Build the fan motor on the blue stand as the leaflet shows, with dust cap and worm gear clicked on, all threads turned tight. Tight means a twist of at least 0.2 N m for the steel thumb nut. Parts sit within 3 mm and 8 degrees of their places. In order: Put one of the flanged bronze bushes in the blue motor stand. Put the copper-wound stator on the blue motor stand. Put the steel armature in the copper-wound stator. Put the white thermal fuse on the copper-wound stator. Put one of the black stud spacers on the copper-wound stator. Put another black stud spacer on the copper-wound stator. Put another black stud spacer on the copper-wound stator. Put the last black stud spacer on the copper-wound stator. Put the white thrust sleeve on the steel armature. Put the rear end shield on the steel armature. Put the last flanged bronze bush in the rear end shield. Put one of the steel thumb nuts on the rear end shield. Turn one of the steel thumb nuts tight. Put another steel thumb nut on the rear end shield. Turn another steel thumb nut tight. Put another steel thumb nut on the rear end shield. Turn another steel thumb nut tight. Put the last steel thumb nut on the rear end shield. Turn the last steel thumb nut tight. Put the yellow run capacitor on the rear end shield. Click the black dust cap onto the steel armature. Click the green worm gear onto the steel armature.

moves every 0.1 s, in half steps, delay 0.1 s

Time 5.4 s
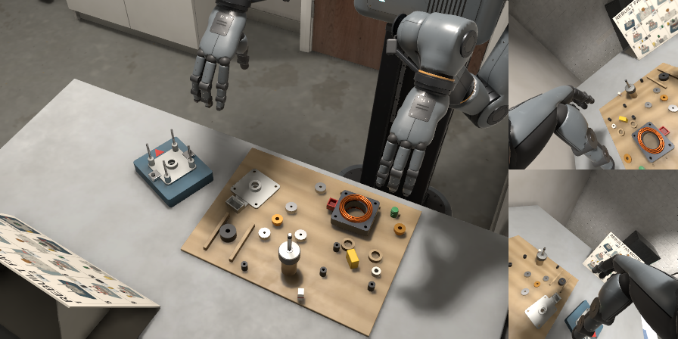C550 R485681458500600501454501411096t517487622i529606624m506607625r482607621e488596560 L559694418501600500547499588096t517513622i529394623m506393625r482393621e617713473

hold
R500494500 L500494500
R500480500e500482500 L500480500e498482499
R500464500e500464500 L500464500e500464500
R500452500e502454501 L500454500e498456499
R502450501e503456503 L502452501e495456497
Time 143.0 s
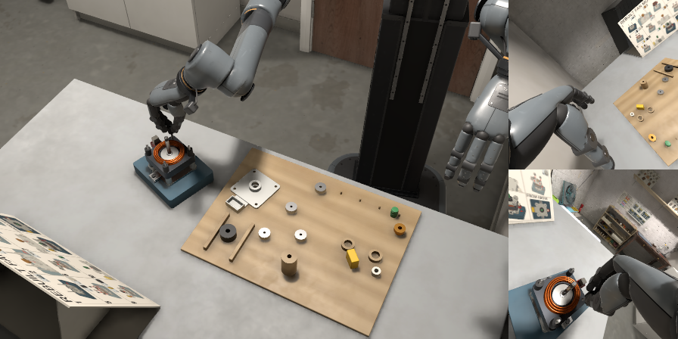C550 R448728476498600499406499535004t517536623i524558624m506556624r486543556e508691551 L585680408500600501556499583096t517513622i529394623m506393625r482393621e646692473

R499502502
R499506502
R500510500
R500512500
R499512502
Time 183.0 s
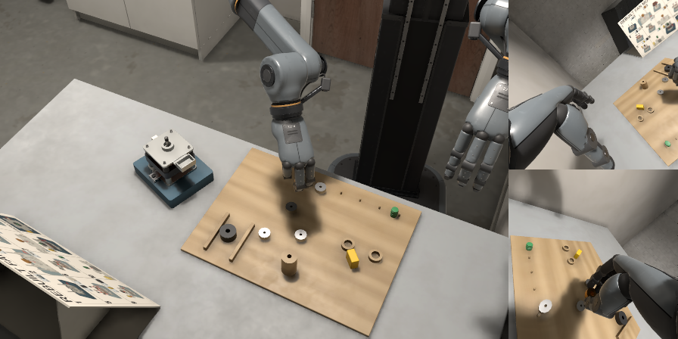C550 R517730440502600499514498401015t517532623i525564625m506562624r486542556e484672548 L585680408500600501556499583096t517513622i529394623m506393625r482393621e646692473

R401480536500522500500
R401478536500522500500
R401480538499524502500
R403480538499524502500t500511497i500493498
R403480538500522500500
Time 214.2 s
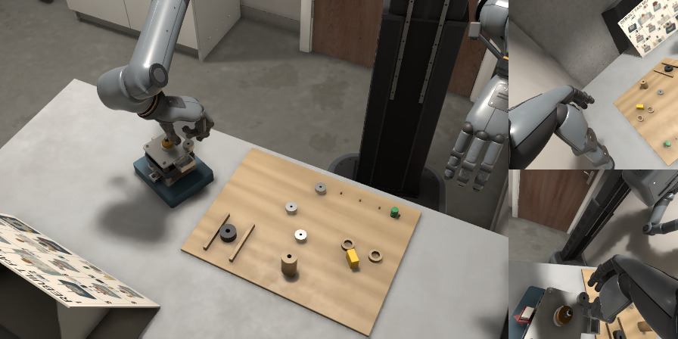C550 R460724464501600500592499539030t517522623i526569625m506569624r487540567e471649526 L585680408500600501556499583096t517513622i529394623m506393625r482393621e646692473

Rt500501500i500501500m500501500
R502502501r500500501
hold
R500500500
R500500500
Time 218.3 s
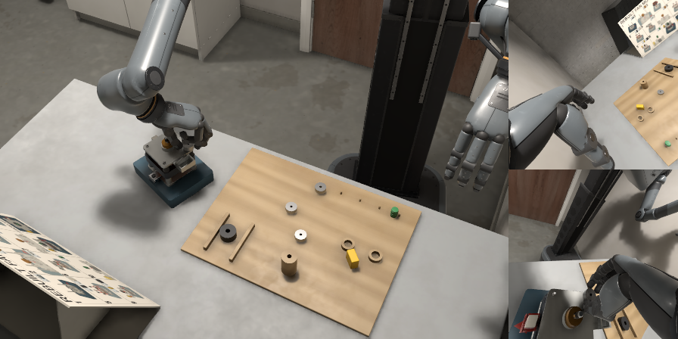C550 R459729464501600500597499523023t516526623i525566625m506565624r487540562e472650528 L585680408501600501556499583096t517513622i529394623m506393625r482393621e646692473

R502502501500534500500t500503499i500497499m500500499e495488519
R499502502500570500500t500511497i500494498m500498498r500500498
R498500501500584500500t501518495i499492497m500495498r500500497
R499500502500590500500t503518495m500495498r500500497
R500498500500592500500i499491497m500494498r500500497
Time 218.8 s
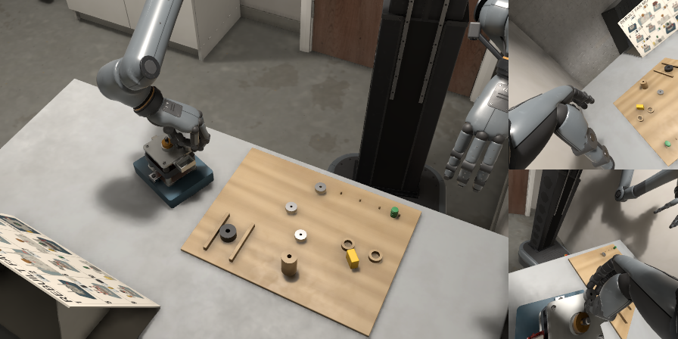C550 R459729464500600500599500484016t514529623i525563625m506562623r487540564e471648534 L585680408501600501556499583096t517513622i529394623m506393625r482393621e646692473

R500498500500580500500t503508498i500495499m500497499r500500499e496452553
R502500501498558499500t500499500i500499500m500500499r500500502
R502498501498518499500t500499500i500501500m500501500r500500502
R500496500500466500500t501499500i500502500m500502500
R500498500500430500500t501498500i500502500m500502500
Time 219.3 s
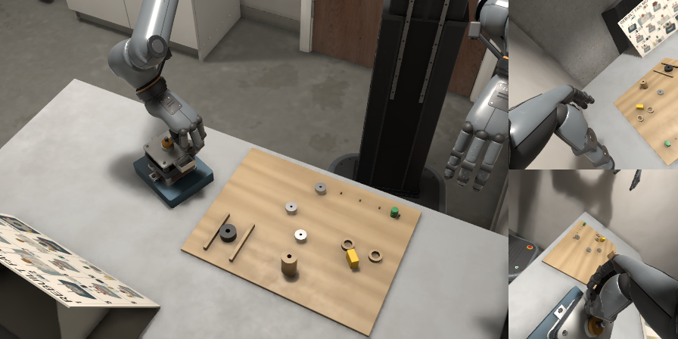C550 R459729464500600500582500443020t513527623i525564625m506563624r487540564e470639546 L585680409500600501556499583096t517513622i529394623m506393625r482393621e646692473

R501498498500416500500i500502500
R500500500500412500500t500499500
R502500501500410500500t500501500m500501500
R502500501502420501500t503505500i499494499m500497501r500500503
R500500500501440502500m500497501
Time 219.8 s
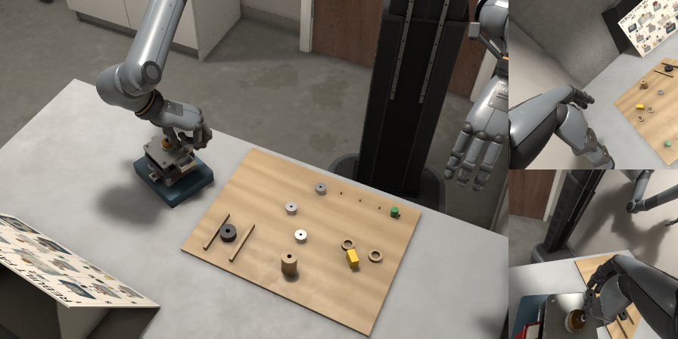C550 R460729464501600499599499517023t514526623i525566625m506565624r487540564e471650531 L585681408501600501556499583096t517513622i529394623m506393625r482393621e646692473

R500502500499464502500t502500501m500496501r500500502e500500475
R499502502500484500500t500503499i500498499m500500499
Rt500510497i500495498m500498498r500500498
Rt501517495i499493497m500496497r500500497
R500500500t502517496i499492498m500495498r500500497
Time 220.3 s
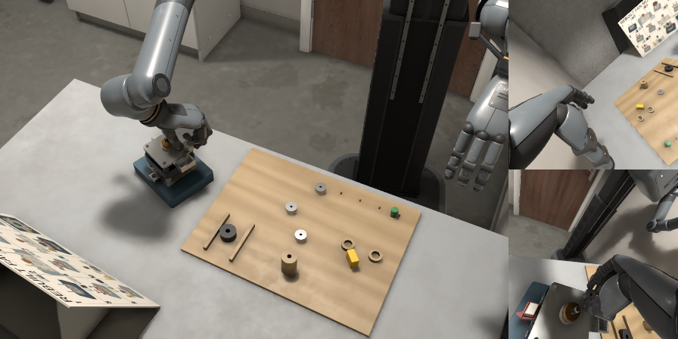C550 R459729464500600500592500539017t516528623i525563624m506561623r487540566e472651525 L585681408500600501556499583096t517513622i529394623m506393625r482393621e646692473

R502500501500518500500t503521493i499488496m500493497r500500497
R502500501500550500500t502518495i499489497m500494498r500500497
R502500501500574500500t502515496i499491498m500496499r500500497
R502500501500584500500t504517495i499491497m500494498r500500497
R500500500500574500500t505517495m500495498r500500497
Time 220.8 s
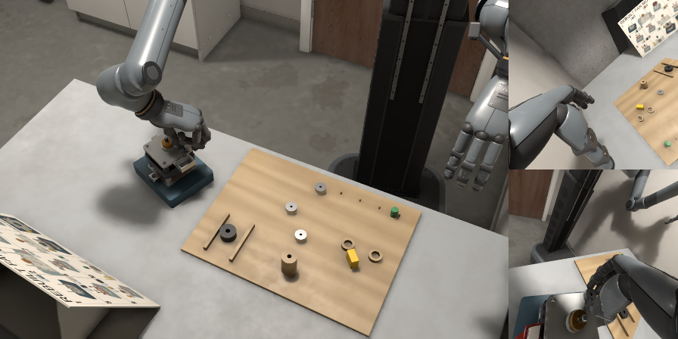C550 R459729464500600500600500500016t514529623i525562624m506561623r487540561e471649531 L585680408500600501556499583096t517513622i529394623m506393625r482393621e646692473

R500500500500552500500t506519494i499491497m500493497
R500500500500536500500t506522493i499490497m500492497r500501498e498476531
R501500498500530500500t507523492i499489496m500491496
R501498498500530500500r500501499
R500498500498530499500r500501499
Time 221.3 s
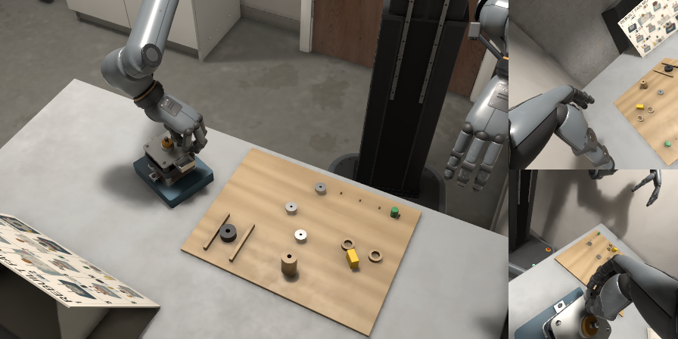C550 R459729464500600501591500458015t513529623i525562624m506561623r487541558e470644541 L585680408500600501556499583096t517513622i529394623m506393625r482393621e646692473

R500500500498532499500
R501500498500536500500
R502500501500488500500t504511497i500494498m500496498
Rt500501500i500500501m500500501
Rt500499500i500501500m500501500
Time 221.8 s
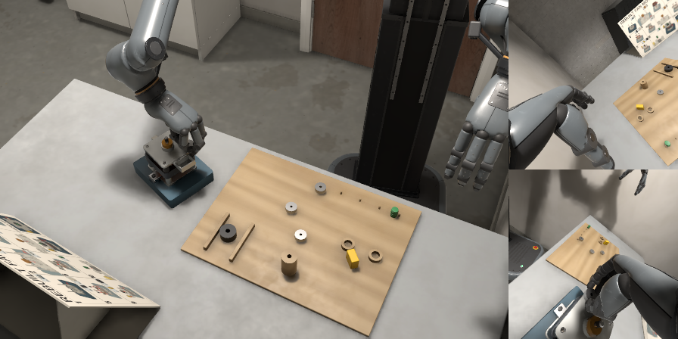C550 R459729464500600500586499449016t514529623i525562624m506561623r487542557e470641545 L585680409500600501556499583096t517513622i529394623m506393625r482393621e646692473

Rt499499500i500501500m500502500
Rt499499500i500502500m500503500
R500500500t500498500i500502500m500503500
hold
hold
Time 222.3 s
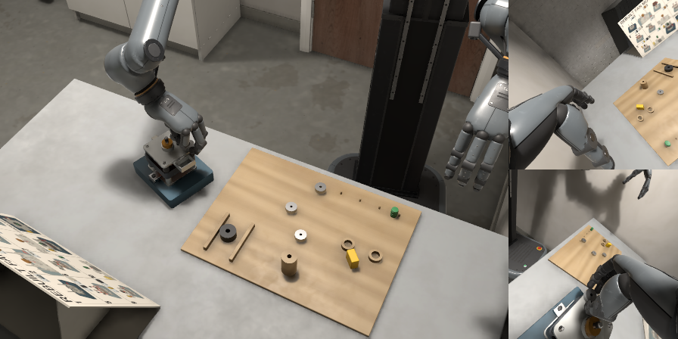C550 R459729464501600500587499450023t514526623i525565625m506565624r487542557e470642544 L585680408500600501556499583096t517513622i529394623m506393625r482393621e646692473

Rt501500500i500501500m500502501r500499504
R501498502t502500500i500502500r500498506
R501498502501486502500t502500500m500502501r500498506
R502496501501454502500t502500500r500500505
R502496501500432500500r500500504
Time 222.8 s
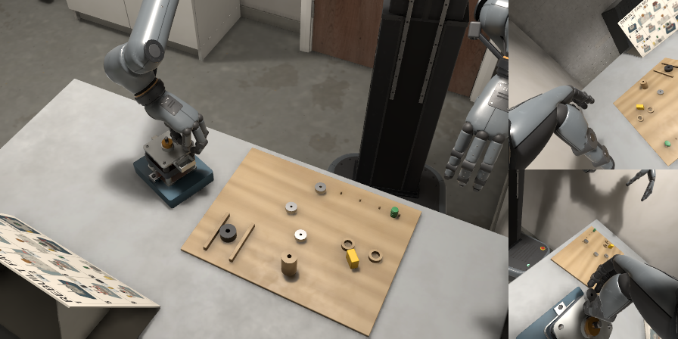C550 R459729465499600500591501458025t516525623i525567625m506567625r487540563e470643544 L585680409500600501556499583096t517513622i529394623m506393625r482393621e646692473

R500498500500430500500
R500500500500434500500e502518447
R500500500502436501500
R500500500502442501500t500504500i500495500m500495500
R502502501500452500500
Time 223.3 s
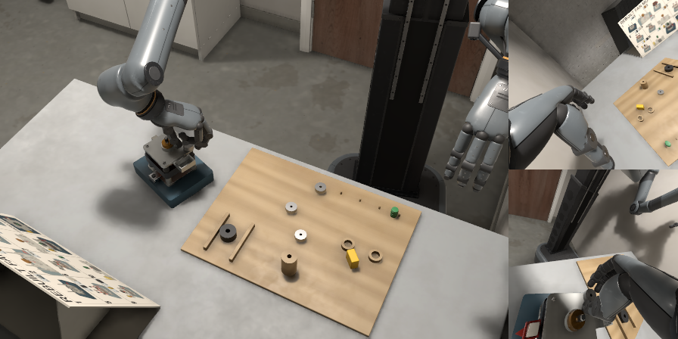C550 R459729464500600500598500519025t517525623i525567625m506567625r487540566e471649531 L585680408501600501556499583096t517513622i529394623m506393625r482393621e646692473

R502502501500466500500t500499500i500495500m500495500
R502502501502484501500i500495500m500495500
Ri500499500m500495500
R500500500500500500500m500494500
Rt501511498i500494498m500495498
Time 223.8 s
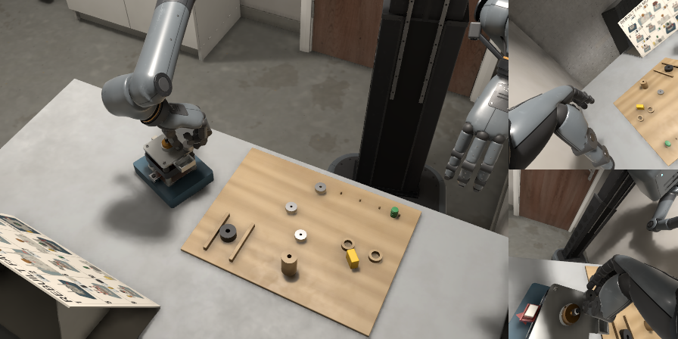C550 R460729465500600500592500539020t517524623i525562625m506560625r487540566e472651526 L585680408500600501556499583096t517513622i529394623m506393625r482393621e646692473

Rt502521494i499489496m500492495r500500497
Rt502524493i499488496m500490494
Rt502522493r500500497
Ri499487496m500489495r500500497
Rr500500497
R500500500500502500500t503521494r500500497
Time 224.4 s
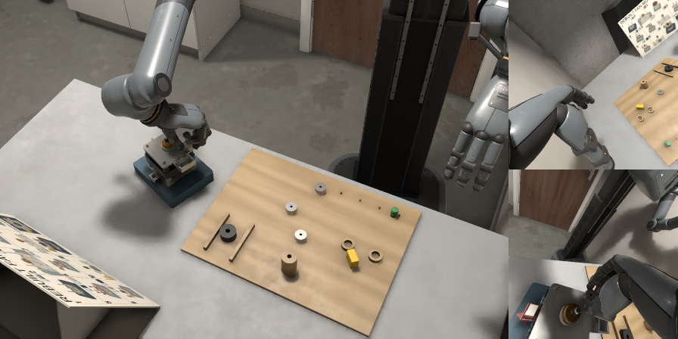C550 R460729464500600500592500539016t516528623i525561625m506559624r487540562e472651526 L585680408500600501556499583096t517513622i529394623m506393625r482393621e646692473

R500500500500514500500
R500500500500530500500m500490495r500501497
R500500500500538500500
R498500499500540500500t505525491i499487495m500488494
R498500499500540500500t507529490i499486495m500486493r500501499
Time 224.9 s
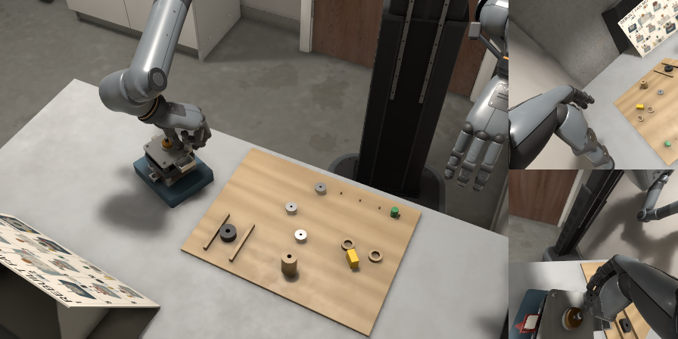C550 R460729465500600501598500521016t514527623i525560624m506559625r487541558e472650529 L585680408500600501556499583096t517513622i529394623m506393625r482393621e646692473

R498500499498540501500t509531488i499485494m500484492
R498500499498530501500r500501499
R498500499500520500500r500501499
R498500501500516500500i499484494
R498500501500514500500e497486512
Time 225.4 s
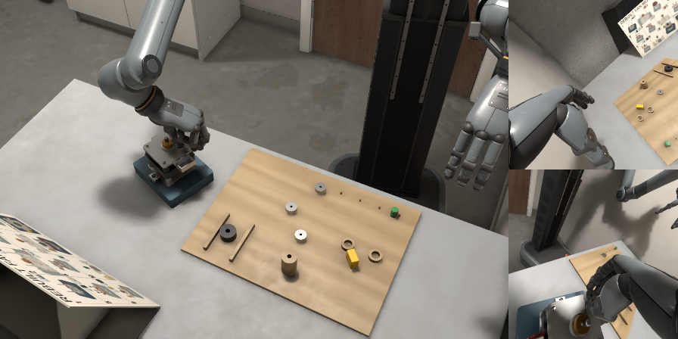C550 R460729464500600500600500492015t513528623i525560624m506560625r486542556e471649535 L585680408500600501556499583096t517513622i529394623m506393625r482393621e646692473

R498500499500514500500
R498500499500514500500t511531489
R498500501500514500500
R498500501500514500500
R499500502500514500500
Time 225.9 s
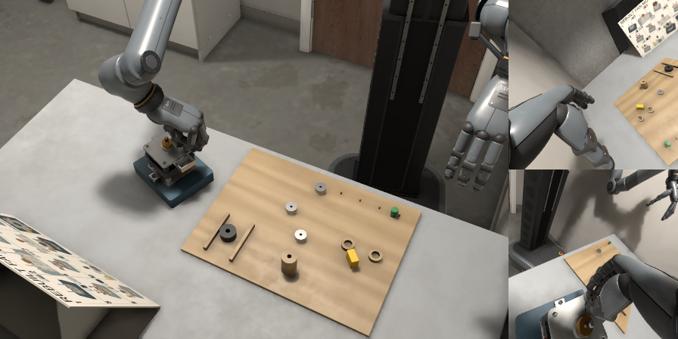C550 R460729464500600501598500480015t513528623i525560625m506560625r486543556e471647537 L585680408500600501556499583096t517513622i529394623m506393625r482393621e646692473

R499500502499514502500
R499500502499514502500
R499500502500516500500t511531488
R498500501500516500500
R500500500500494500500
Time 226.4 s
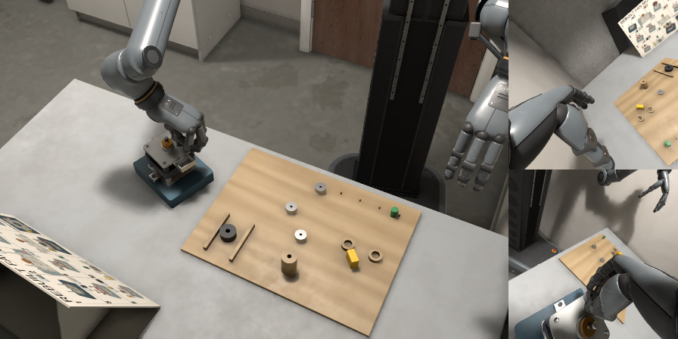C550 R460729464500600500595501468015t514528623i525560625m506560625r486543556e470645540 L585680408500600501556499583096t517513622i529394623m506393625r482393621e646692473

hold
hold
hold
hold
R499500502500518500500t511531487m500485492
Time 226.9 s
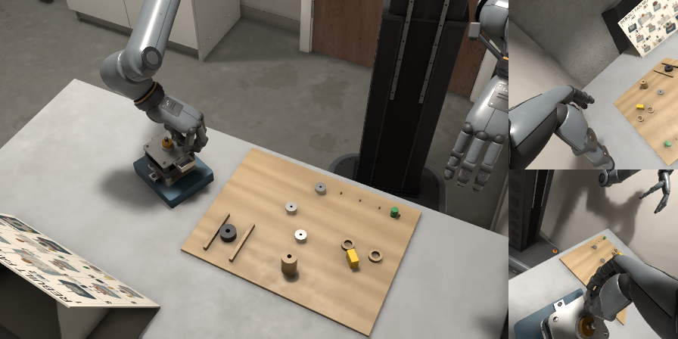C550 R460729464500600500596501471015t515528623i525560625m506559625r486543556e470645540 L585681408500600501556499583096t517513622i529394623m506393625r482393621e646692473

R499500502500534500500
R499500502499540502500
R499500502499542502500
R501500502500542500500
R501500502498538499500
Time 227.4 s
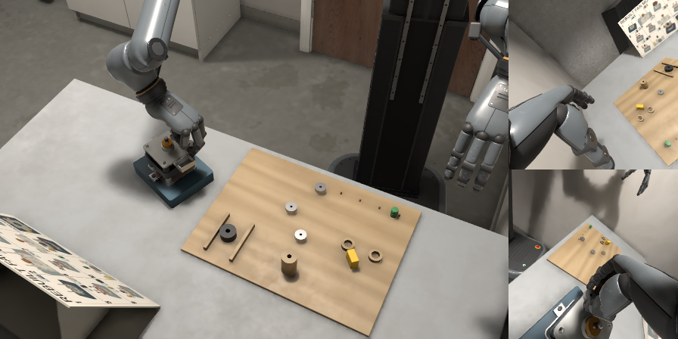C550 R460729464499600501583501444015t516528623i525561625m506559625r486543556e470641545 L585681408500600501556499583096t517513622i529394623m506393625r482393621e646692473

R501500502498526499500
hold
Rt503528489i499484493m500483492
hold
Rt501521493i499488495m500487494
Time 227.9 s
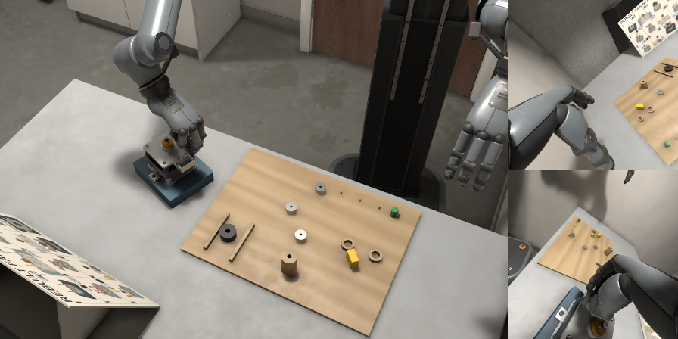C550 R460729465500600500574500433013t522530623i525559624m506560625r486543556e470638549 L585680408500600501556499583096t517513622i529394623m506393625r482393621e646692473

Rt500508498i500496499m500495498
Rt501500500i500501500m500501500
Rt501499500i500501500m500501500
Rt501499500i500502500m500501500
Rt500498500i500502500m500502500
Rt499496500i501506500m500506499r500499502
Rt497496500i501507500m500506499r500499505
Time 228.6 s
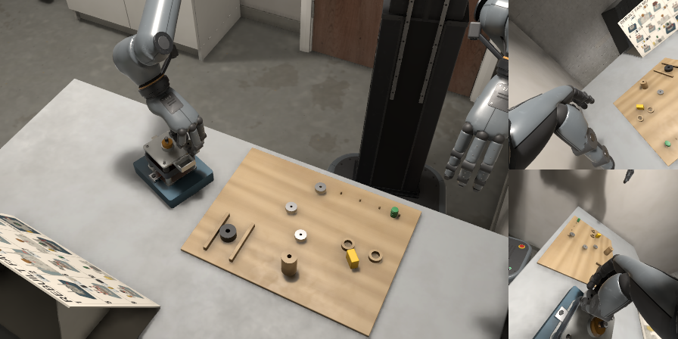C550 R460729465499600500574500432019t523527623i525563625m506563626r486543556e470638549 L585680408500600501556499583096t517513622i529394623m506393625r482393621e646692473

R500500500t496499501i500505500m500503500r500498506
Rt496501501i500501500r500498506
Rr500499505
R501500498t498501500r500500504
R499500498500494500500e498502491
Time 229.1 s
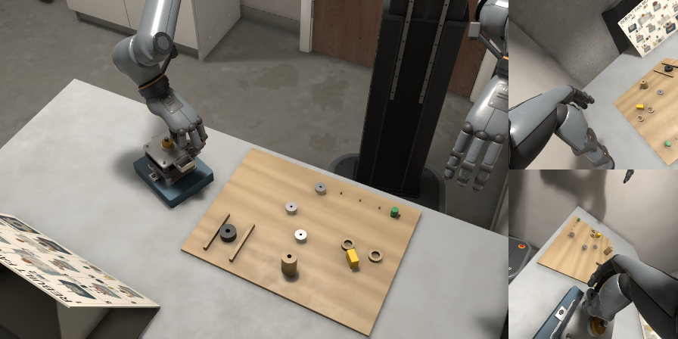C550 R460729464499600500574500432026t518525624i525568625m506568625r487540564e470638549 L585680408500600501556499583096t517513622i529394623m506393625r482393621e646692473

R498500499500466500500e499520479
R501496498500436500500
R501498498501418498500
R500498500500410500500
R502500501502408501500
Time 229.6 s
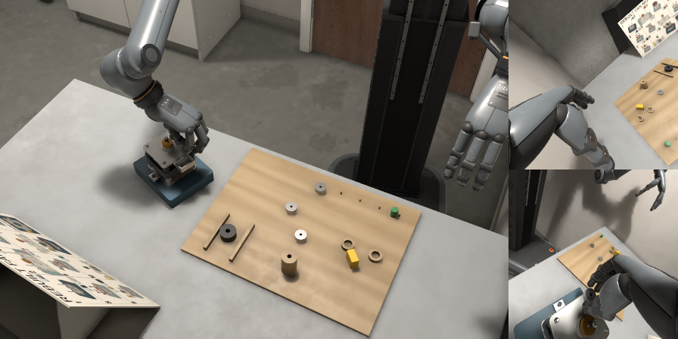C550 R459729464500600499597500475026t517526624i525568625m506568625r487540566e471645541 L585680408501600501556499583096t517513622i529394623m506393625r482393621e646692473

R502500501502412501500t500503500i500497500m500496500e506522431
R502500501502428501500t500505500i499494500m500494500
R500502500502450501500t500501500m500494500
R502502501500474500500i499494500m500494500
Ri500499499m500494499
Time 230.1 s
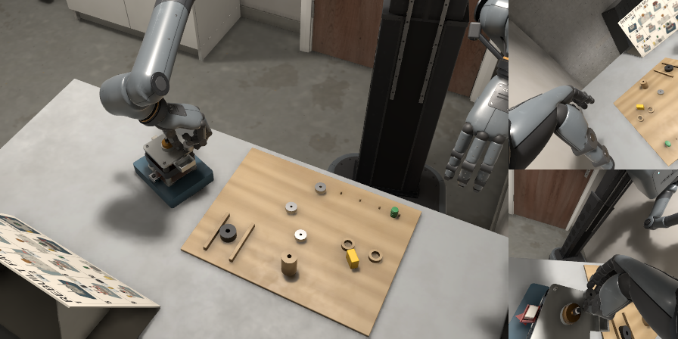C550 R459729464500600500593500538020t517527624i525564625m506562625r487540566e472651526 L585681408501600501556499583096t517513622i529394623m506393625r482393621e646692473

Ri500500499m500493499
Rt500508498i500495498m500497498
Rt502519494i499488497m500493496r500500498
R498500499t503527491i499485496m500489494r500500497
Rt503524492i499486496
Rr500500497
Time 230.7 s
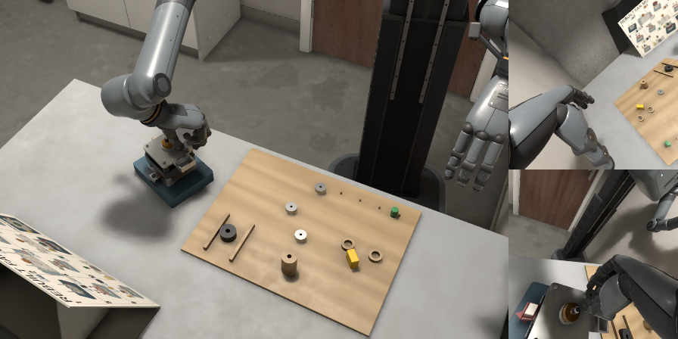C550 R460729464500600500592500539015t517528623i525562625m506559625r487540565e472651526 L585681408501600501556499583096t517513622i529394623m506393625r482393621e646692473

R500500500500504500500r500500497
R500500500500516500500t503523493r500500497
R500500500500530500500
R498500501500538500500r500500497
R498500499499540502500t505526491i499486495m500488494
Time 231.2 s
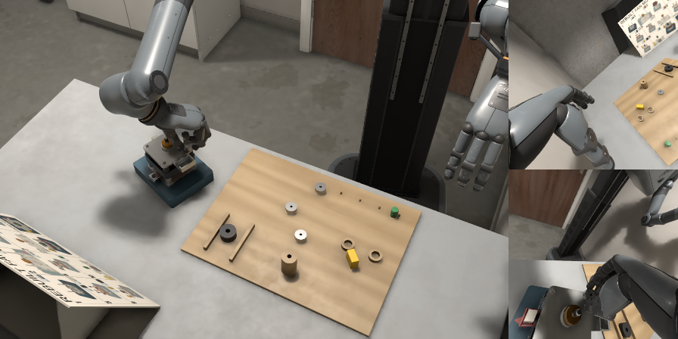C550 R460729464500600500596500528015t515528623i525561625m506559625r487540560e472651527 L585680408500600501556499583096t517513622i529394623m506393625r482393621e646692473

R498500499499540502500t507529489i499485494m500486493r500501498
R498500499500540500500t509532488i499484494m500483492
R498500499500530500500t511532487r500501499
R498500499498520499500t513532487m500482491r500501499
R498500499498516499500t514532487r500501499
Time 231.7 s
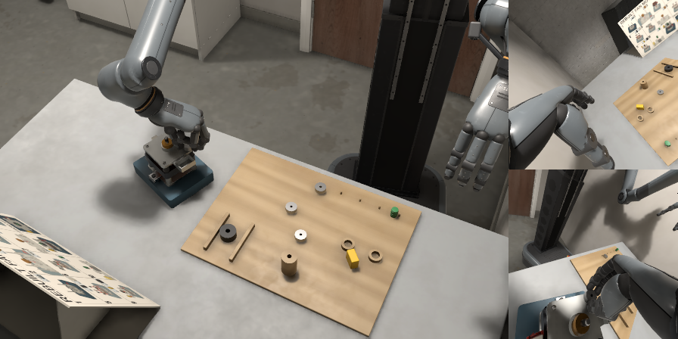C550 R460729464500600501600500495014t510529623i525559624m506560625r487541558e471649534 L585680408500600501556499583096t517513622i529394623m506393625r482393621e646692473

R498500499500514500500
R498500501500514500500e496486507
R499500502499516502500t515531487i499483493m500485492
R500500500500498500500
hold
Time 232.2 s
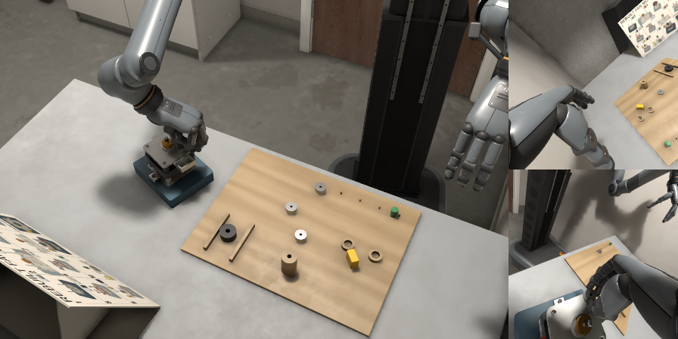C550 R460729464500600500598500482013t511530623i525561625m506558624r486542557e471647537 L585681408500600501556499583096t517513622i529394623m506393625r482393621e646692473

Rt516532487
hold
hold
Rt512524492i499486495m500490495
Rt504509498i500495498m500496498
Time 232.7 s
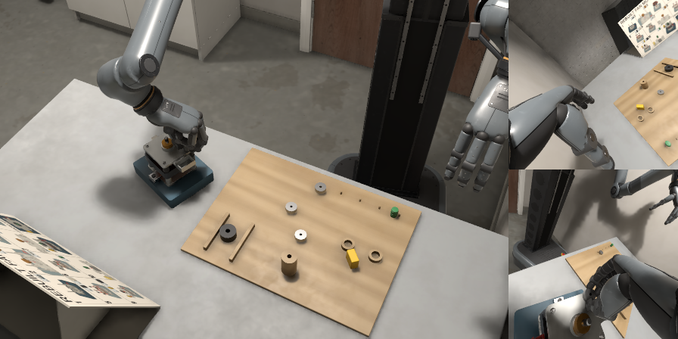C550 R459729464501600500599499487013t513529623i525562625m506557624r486542557e471648535 L585681408500600501556499583096t517513622i529394623m506393625r482393621e646692473

Rt500499500i500501500m500501500
Rt500499500i500501500m500501500
Rt501499500i500502500m500502500
Rt501498500i500502500m500502500
Rt502495500i500505500m500507500r500499502
